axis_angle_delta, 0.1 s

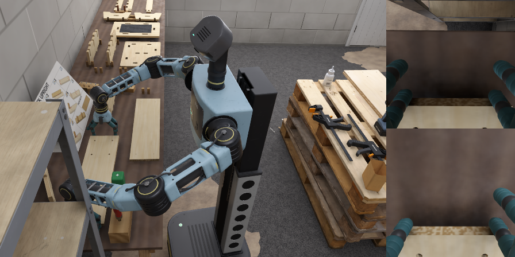R 496 -336 44, 0 0 -100, -99 13 0, 112, tips 19 -86 120, 19 52 131, -19 52 131, -19 -52 131. L 573 214 44, 2 10 -99, 99 -14 0, 88, tips 19 52 131, 19 -52 131, -19 -52 131, -19 52 131. Base. Camera 356 924 1105, -18 -74 -65, -98 20 5

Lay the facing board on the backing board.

right position: 0.1 0.8 0.0; thumb: 0.0 0.0 -0.1; index: 0.0 0.0 0.0; middle: 0.0 0.0 0.0; ring: 0.0 0.0 0.0
left position: -0.1 -0.8 -0.1; rotation: -0.17 0.84 -0.51 0.1; gripper: 8.8; thumb: 0.0 0.0 0.0; index: 0.0 0.0 0.0; middle: 0.0 0.0 0.0; ring: 0.0 0.0 0.0
base: 0.0 0.0 0.0
